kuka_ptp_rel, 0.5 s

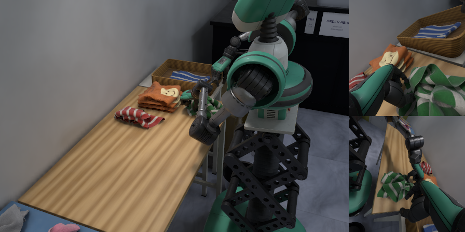R joints 59 114 -85 135 116 -34 -60, 275 -316 114, 0 0 -100, 53 85 0, 14, tips 15 27 125, 15 67 125, 6 44 74, -10 40 66, -21 39 60. L joints 40 5 -75 93 4 -65 60, 398 -188 21, 3 -18 -98, -91 41 -10, 19, tips 15 -23 124, 15 -70 126, 6 -44 74, -10 -41 66, -21 -38 60. Torso joints 281. Base. Camera -95 1291 978, 31 -78 -55, -94 -35 -3

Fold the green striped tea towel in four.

R: PTP_REL {A1 0.05, A2 -0.01, A3 -0.06, A4 -0.09, A5 0.13, A6 -0.04, A7 -0.16}
R: GRIP(14.1)
L: PTP_REL {A1 6.40, A2 3.78, A3 -0.92, A4 -3.92, A5 25.82, A6 14.51, A7 -23.05}
L: GRIP(18.1)
L: SET_thumb({thumb_x -0.2, thumb_y -1.1, thumb_z 0.2})
